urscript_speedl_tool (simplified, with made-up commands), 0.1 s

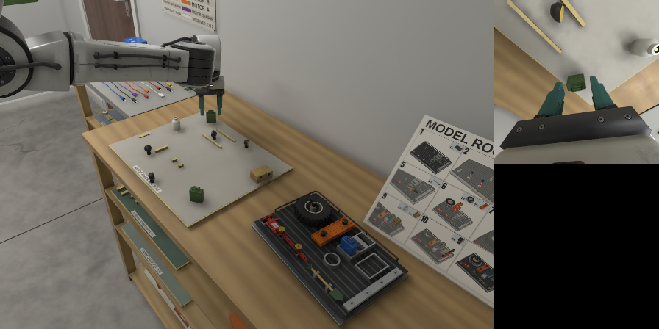R -110 592 1094, 0 100 0, -99 0 -12, 50. Base. Camera 649, 2 60 80, 100 -3 0

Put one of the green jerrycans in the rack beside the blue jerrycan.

speedl(in_tool([0.002, 0.006, 0.025, 0.06, -0.04, 0.00]), a=5)
rq_move(173)
set_base([0.000, 0.000, 0.00])
